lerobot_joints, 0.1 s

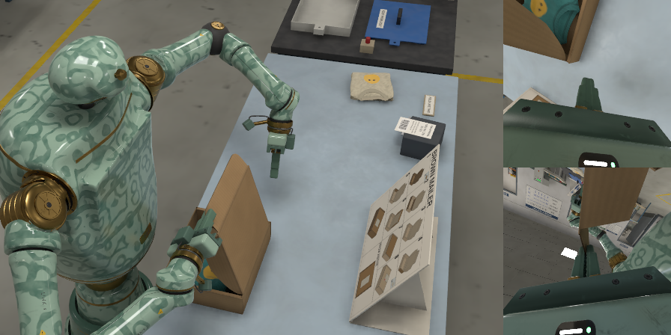R joints 44 54 -59 128 -51 34 57, 335 -22 300, -4 100 0, -80 -3 -60, 2. L joints 70 79 -79 115 121 -76 62, 386 315 156, 3 -40 -91, -17 90 -40, 0. Torso joints 358. Base. Camera 775 -978 1366, -25 71 -66, 95 32 -1
{"right_j1.pos": 43.5, "right_j2.pos": 53.6, "right_j3.pos": -58.7, "right_j4.pos": 127.6, "right_j5.pos": -50.6, "right_j6.pos": 33.5, "right_j7.pos": 57.5, "right_grip.pos": 2, "left_j1.pos": 69.9, "left_j2.pos": 79.3, "left_j3.pos": -78.5, "left_j4.pos": 115.1, "left_j5.pos": 121.1, "left_j6.pos": -76.4, "left_j7.pos": 62.0, "left_grip.pos": 0, "t1.pos": 357.8, "forward.pos": 0.0, "left.pos": 0.0, "turn_left.pos": 0.0}

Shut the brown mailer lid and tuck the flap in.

{"right_j1.pos": 37.2, "right_j2.pos": 55.0, "right_j3.pos": -57.7, "right_j4.pos": 131.1, "right_j5.pos": -53.4, "right_j6.pos": 32.5, "right_j7.pos": 46.9, "right_grip.pos": 0, "left_j1.pos": 69.6, "left_j2.pos": 78.8, "left_j3.pos": -78.3, "left_j4.pos": 113.7, "left_j5.pos": 122.7, "left_j6.pos": -75.7, "left_j7.pos": 60.6, "left_grip.pos": 0, "t1.pos": 357.5, "forward.pos": 0.2, "left.pos": -0.2, "turn_left.pos": 0.0}
